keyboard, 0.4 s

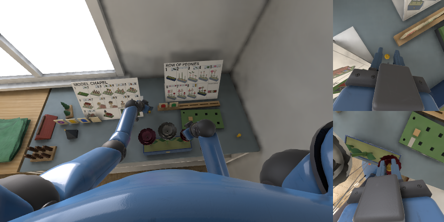R 108 732 278, -21 94 29, 82 0 57, 18. L -126 882 527, 33 82 47, 82 0 -57, 33. Base. Camera 959, 0 87 49, 100 0 0

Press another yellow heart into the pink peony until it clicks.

R> f12 x17 L> d1 f23 s2
